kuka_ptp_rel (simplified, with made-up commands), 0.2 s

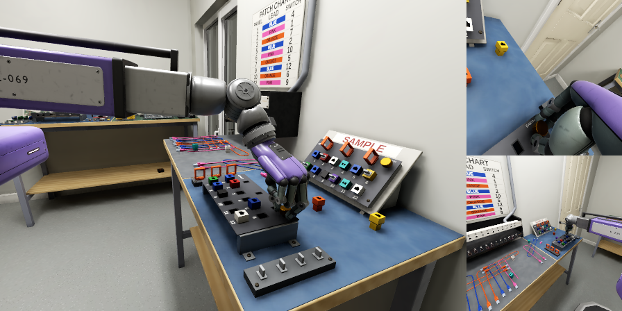R joints 5 85 84 -31 -64 61, 682 -135 60, 0 1 -100, 54 -84 -1, 15, tips 15 33 122, 24 63 123, 6 62 123, -8 31 78, -18 32 70. Torso joints 692. Base. Camera 488 -483 285, 23 93 -29, 97 -24 2

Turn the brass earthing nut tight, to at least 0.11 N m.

PTP_REL {A1 -1.85, A2 0.29, A3 41.3, A4 -3.11, A5 -15.12, A6 21.66}
GRIP(0.1)
SET_thumb({thumb_x 0.9, thumb_y 11.9, thumb_z -5.8})
SET_index({index_x -1.3, index_y -9.1, index_z -2.8})
SET_middle({middle_x -0.9, middle_y -5.3, middle_z -2.8})
SET_ring({ring_x 0.0, ring_y 0.0, ring_z -1.0})
SET_little({little_x 1.1, little_y -0.2, little_z -1.5})
